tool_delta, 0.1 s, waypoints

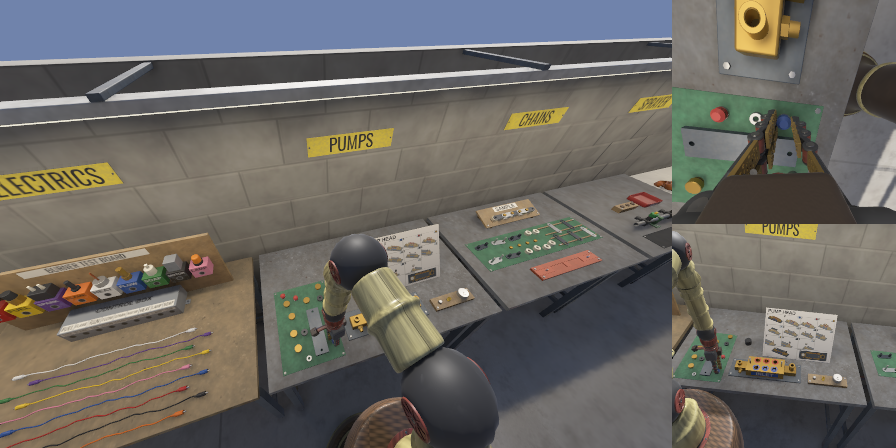R -4 1027 355, 0 100 0, 45 0 -89, 22. Base. Camera 1058, 0 69 72, 100 0 0

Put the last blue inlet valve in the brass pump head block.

R507498485500500500495 B500500500
